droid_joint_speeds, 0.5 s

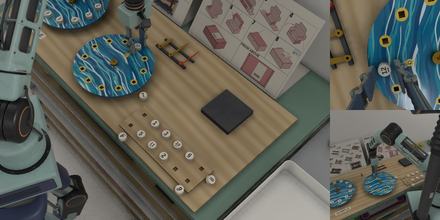R joints -59 51 -29 86 29 51 87, 460 365 64, -1 -1 -100, -91 -40 1, 38. Torso joints 428. Base. Camera 188 -651 1192, 20 53 -83, 94 -35 0

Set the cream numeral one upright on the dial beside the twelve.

[0.00, -0.20, -0.05, 0.18, -0.06, 0.02, -0.07, 0.72, 0.000, 0.000, 0.000, 0.000]
